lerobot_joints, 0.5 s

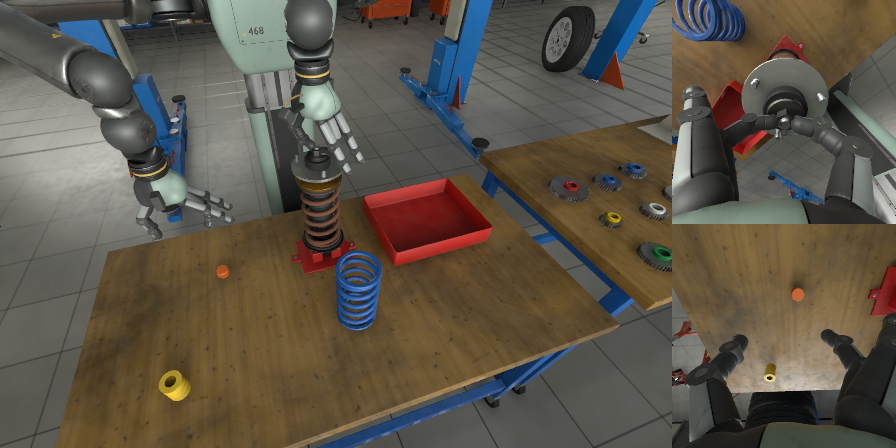R joints 105 59 -119 118 -73 -1 57, 442 -314 205, 0 0 -100, -1 100 0, 86, tips 0 -53 145, 23 103 129, 0 51 147, -23 103 129. L joints 123 10 -114 109 -62 25 -133, 446 0 333, -1 0 -100, -79 -61 0, 13, tips 0 17 129, 23 -90 139, 0 -13 131, -23 -90 139. Torso joints 770. Base. Camera 990 -126 686, -67 20 -72, 30 95 -2
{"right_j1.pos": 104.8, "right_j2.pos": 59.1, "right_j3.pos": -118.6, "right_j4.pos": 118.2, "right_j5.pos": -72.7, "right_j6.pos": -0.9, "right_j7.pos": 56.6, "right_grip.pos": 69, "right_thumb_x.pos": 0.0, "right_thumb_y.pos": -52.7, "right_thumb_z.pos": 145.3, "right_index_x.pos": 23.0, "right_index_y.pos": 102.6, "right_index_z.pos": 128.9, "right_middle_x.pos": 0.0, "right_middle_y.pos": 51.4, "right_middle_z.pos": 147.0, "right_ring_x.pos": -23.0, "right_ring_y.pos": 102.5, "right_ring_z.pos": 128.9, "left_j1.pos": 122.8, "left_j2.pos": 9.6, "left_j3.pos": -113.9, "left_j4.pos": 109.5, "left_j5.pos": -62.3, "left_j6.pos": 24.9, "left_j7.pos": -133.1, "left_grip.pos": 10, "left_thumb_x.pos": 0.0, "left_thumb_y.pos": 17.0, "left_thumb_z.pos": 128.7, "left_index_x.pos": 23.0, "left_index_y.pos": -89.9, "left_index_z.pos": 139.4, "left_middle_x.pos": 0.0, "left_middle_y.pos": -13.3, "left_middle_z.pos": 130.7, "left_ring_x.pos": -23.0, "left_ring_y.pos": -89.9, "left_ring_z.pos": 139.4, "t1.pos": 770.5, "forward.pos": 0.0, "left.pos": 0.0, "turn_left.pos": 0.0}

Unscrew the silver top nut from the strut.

{"right_j1.pos": 104.8, "right_j2.pos": 58.9, "right_j3.pos": -118.6, "right_j4.pos": 118.1, "right_j5.pos": -73.0, "right_j6.pos": -0.8, "right_j7.pos": 56.6, "right_grip.pos": 69, "right_thumb_x.pos": 0.0, "right_thumb_y.pos": -53.1, "right_thumb_z.pos": 145.2, "right_index_x.pos": 23.0, "right_index_y.pos": 102.0, "right_index_z.pos": 128.9, "right_middle_x.pos": 0.0, "right_middle_y.pos": 51.8, "right_middle_z.pos": 146.9, "right_ring_x.pos": -23.0, "right_ring_y.pos": 102.0, "right_ring_z.pos": 128.9, "left_j1.pos": 117.6, "left_j2.pos": 11.3, "left_j3.pos": -107.6, "left_j4.pos": 108.8, "left_j5.pos": -70.0, "left_j6.pos": 21.8, "left_j7.pos": -72.6, "left_grip.pos": 0, "left_thumb_x.pos": 0.0, "left_thumb_y.pos": -8.4, "left_thumb_z.pos": 108.4, "left_index_x.pos": 23.0, "left_index_y.pos": -88.4, "left_index_z.pos": 140.0, "left_middle_x.pos": 0.0, "left_middle_y.pos": 24.1, "left_middle_z.pos": 92.4, "left_ring_x.pos": -23.0, "left_ring_y.pos": -88.4, "left_ring_z.pos": 140.0, "t1.pos": 769.4, "forward.pos": 0.0, "left.pos": 0.0, "turn_left.pos": 0.0}
